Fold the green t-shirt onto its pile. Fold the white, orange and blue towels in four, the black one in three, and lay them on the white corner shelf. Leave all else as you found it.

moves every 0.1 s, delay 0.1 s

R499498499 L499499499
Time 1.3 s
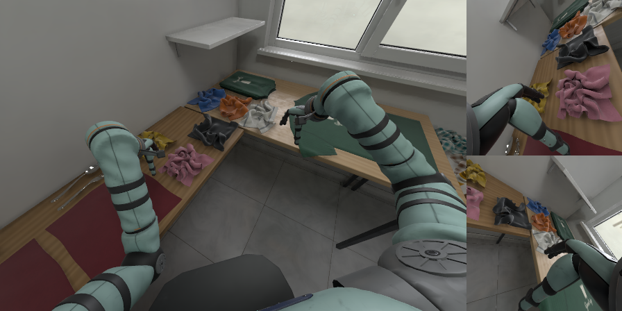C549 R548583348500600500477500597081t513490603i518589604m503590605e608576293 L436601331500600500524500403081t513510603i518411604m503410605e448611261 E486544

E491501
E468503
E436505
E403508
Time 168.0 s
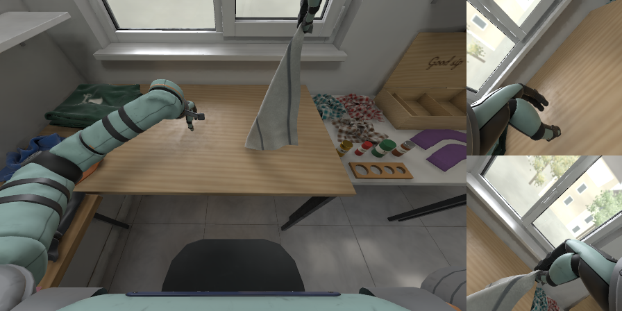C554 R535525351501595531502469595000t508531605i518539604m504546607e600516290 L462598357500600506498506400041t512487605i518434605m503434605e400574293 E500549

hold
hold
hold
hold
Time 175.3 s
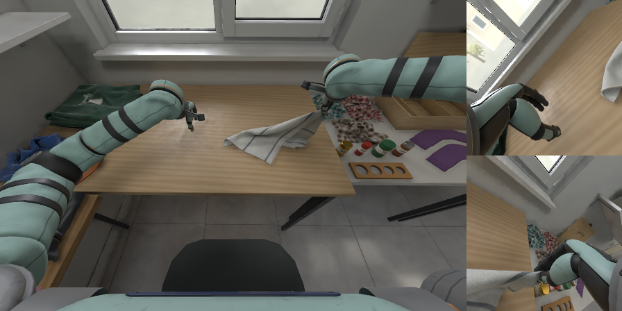C554 R580588363506600506566491575000t505532604i518537603m504546607e608525287 L462599357500600506498506400041t512487605i518434605m503434605e400574293 E500549

R495499499 B500495500
R493498499 B500493499
R491498499 B500492499
R490499499 B501491500
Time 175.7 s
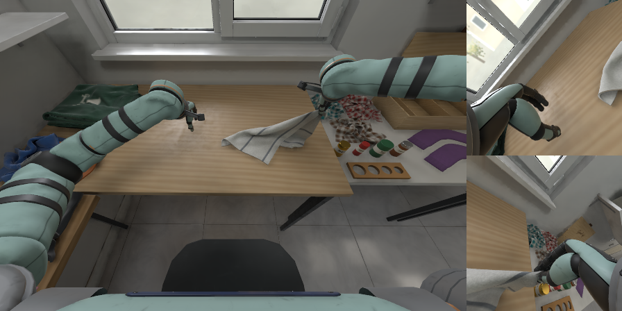C554 R577588363506600506566491575000t505532604i518537603m504546607e607524288 L462599357500600506498506400041t512487605i518434605m503434605e400574293 E500549

R489499499500499500500 B501490500
R489498499 B500489499
R488498498 B500488499
R486498498 B500487500
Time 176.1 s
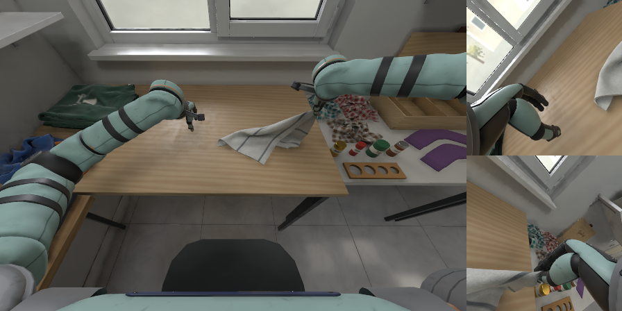C554 R572589362506600506565491575000t505532604i518537603m504546607e605524290 L462599357500600506498506400041t512487605i518434605m503434605e400574293 E500549

R486498499 B500486500
R485498499 B500486499
R484499499 B501486499
R483499499 B501485499
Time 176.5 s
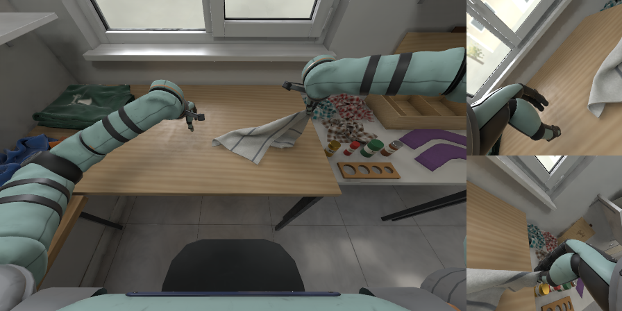C554 R566588363506600507565491575000t505532604i518537603m504546607e600524293 L462599357500600506498506400041t512487605i518434605m503434605e400574293 E500549

R483499499 B500484499
R483498498 B500483499
R484497497 B501484499
R483498498 B501484499
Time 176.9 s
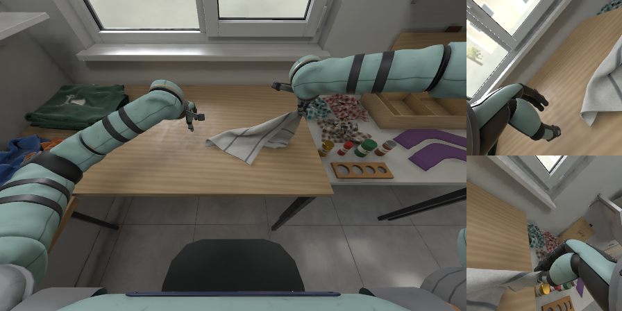C554 R558589362506600506565491575000t505532604i518537603m504546607e596524296 L462599357500600506498506400041t512487605i518434605m503434605e400574293 E500549

R482499500 B500483499
R483499499 B500483500
R483498498 B501484500
R483498498 B501484499
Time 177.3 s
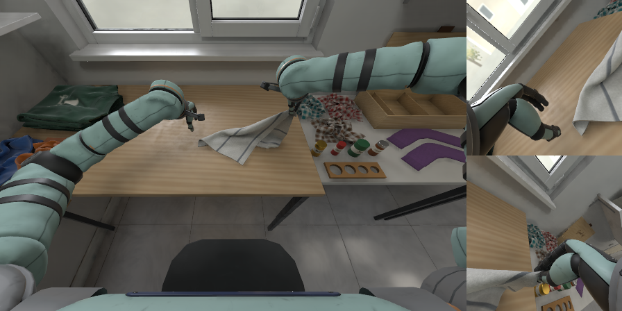C554 R550589362506600506565491575000t505532604i518537603m504546607e590523299 L462599357500600506498506400041t512487605i518434605m503434605e400574293 E500549

R484498499 B500485499
R484498499500499500500 B500485499
R484498498 B500485499
R486499498 B500486500
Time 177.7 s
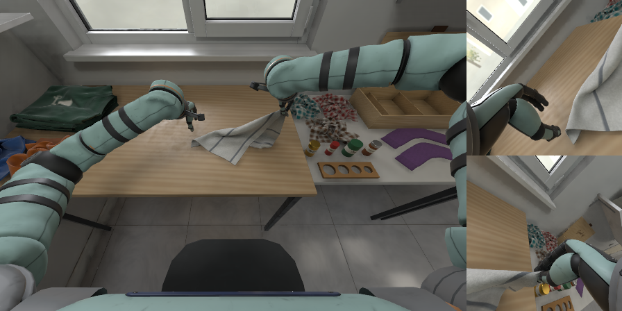C554 R543588362506600506565491576000t505532604i518537603m504546607e584523302 L462599357500600506498506400041t512487605i518434605m503434605e400574293 E500549

R486499498 B500487500
R487498499 B501488499
R488498499 B501488499
R488499499 B500489500
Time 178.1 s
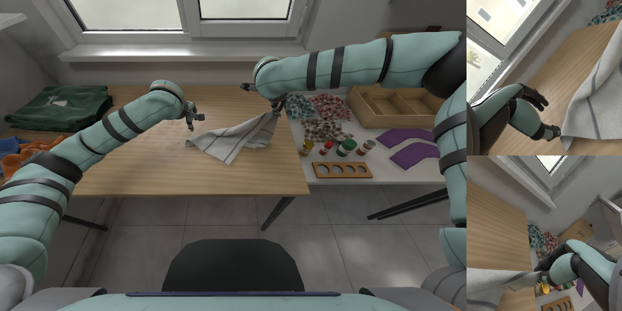C554 R536588362506600506565491576000t505532604i518537603m504546607e579523304 L462599357500600506498506400041t512487605i518434605m503434605e400574293 E500549

R490499498 B500490500
R491497498 B500491499
R492498498 B500493499
R494498499 B500494500
